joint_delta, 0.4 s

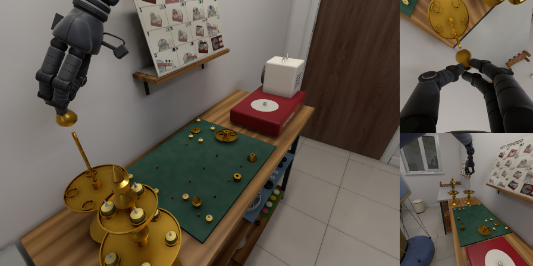R joints 114 33 -103 95 -50 21 37, 880 15 1192, 21 55 -81, -63 70 32, 0, tips 0 -14 176, 15 16 179, -15 0 174. Torso joints 685. Base. Camera 421 186 1373, 47 -67 -57, -84 -55 -5

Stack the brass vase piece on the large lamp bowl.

R491503499505505491497500t500512495i500481492m500499499 B500500500
